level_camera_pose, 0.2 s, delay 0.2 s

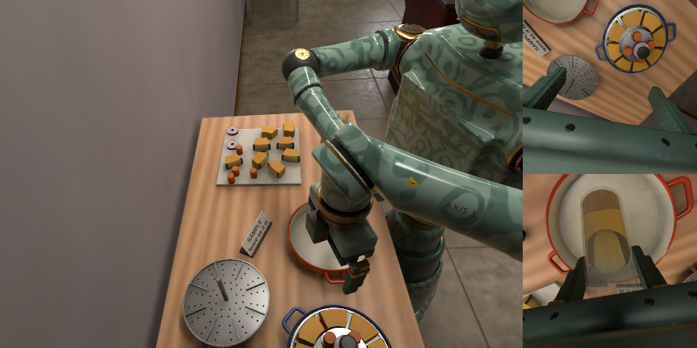R 153 718 489, -6 100 1, -26 0 -97, 57. L 83 474 246, 0 100 0, 30 0 -96, 110. Base. Camera 867, -5 75 67, 100 7 0
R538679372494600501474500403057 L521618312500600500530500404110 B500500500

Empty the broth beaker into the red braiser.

R539689373522597494474500403047
